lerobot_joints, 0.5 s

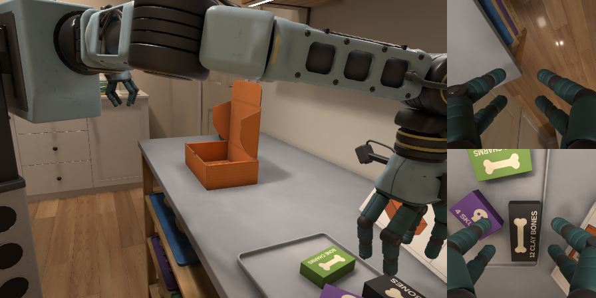R joints 85 108 -96 65 96 -81 -21, 214 -732 96, 0 0 -100, 92 -38 0, 66, tips 18 -41 131, 19 41 131, -19 41 131, -19 -41 131. L joints 64 75 -56 131 84 -96 -2, 390 269 172, 14 0 -99, -57 82 -8, 34, tips 18 25 131, 19 -25 131, -19 -26 131, -19 25 131. Torso joints 690. Base. Camera -215 -790 335, 72 64 -28, 67 -74 3
{"right_j1.pos": 85.5, "right_j2.pos": 108.0, "right_j3.pos": -95.7, "right_j4.pos": 65.4, "right_j5.pos": 95.5, "right_j6.pos": -81.4, "right_j7.pos": -20.6, "right_grip.pos": 59, "right_thumb_x.pos": 18.4, "right_thumb_y.pos": -41.2, "right_thumb_z.pos": 131.3, "right_index_x.pos": 18.6, "right_index_y.pos": 41.3, "right_index_z.pos": 130.8, "right_middle_x.pos": -18.6, "right_middle_y.pos": 41.2, "right_middle_z.pos": 130.8, "right_ring_x.pos": -18.6, "right_ring_y.pos": -41.2, "right_ring_z.pos": 131.4, "left_j1.pos": 64.3, "left_j2.pos": 75.1, "left_j3.pos": -56.1, "left_j4.pos": 131.1, "left_j5.pos": 84.5, "left_j6.pos": -96.3, "left_j7.pos": -1.7, "left_grip.pos": 31, "left_thumb_x.pos": 18.2, "left_thumb_y.pos": 25.1, "left_thumb_z.pos": 131.0, "left_index_x.pos": 18.6, "left_index_y.pos": -25.4, "left_index_z.pos": 131.2, "left_middle_x.pos": -18.6, "left_middle_y.pos": -25.6, "left_middle_z.pos": 131.2, "left_ring_x.pos": -18.6, "left_ring_y.pos": 25.3, "left_ring_z.pos": 131.2, "t1.pos": 689.7, "forward.pos": 0.0, "left.pos": 0.0, "turn_left.pos": 0.0}

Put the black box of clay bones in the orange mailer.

{"right_j1.pos": 85.1, "right_j2.pos": 103.7, "right_j3.pos": -103.2, "right_j4.pos": 58.9, "right_j5.pos": 100.6, "right_j6.pos": -75.4, "right_j7.pos": -23.3, "right_grip.pos": 60, "right_thumb_x.pos": 18.4, "right_thumb_y.pos": -41.9, "right_thumb_z.pos": 131.2, "right_index_x.pos": 18.6, "right_index_y.pos": 41.6, "right_index_z.pos": 130.8, "right_middle_x.pos": -18.6, "right_middle_y.pos": 41.5, "right_middle_z.pos": 130.8, "right_ring_x.pos": -18.6, "right_ring_y.pos": -41.0, "right_ring_z.pos": 131.3, "left_j1.pos": 64.3, "left_j2.pos": 75.0, "left_j3.pos": -56.1, "left_j4.pos": 131.1, "left_j5.pos": 84.4, "left_j6.pos": -96.3, "left_j7.pos": -1.7, "left_grip.pos": 31, "left_thumb_x.pos": 18.2, "left_thumb_y.pos": 26.0, "left_thumb_z.pos": 131.3, "left_index_x.pos": 18.6, "left_index_y.pos": -25.0, "left_index_z.pos": 130.8, "left_middle_x.pos": -18.6, "left_middle_y.pos": -25.3, "left_middle_z.pos": 130.7, "left_ring_x.pos": -18.6, "left_ring_y.pos": 25.2, "left_ring_z.pos": 130.7, "t1.pos": 689.7, "forward.pos": 0.2, "left.pos": 0.0, "turn_left.pos": 0.0}
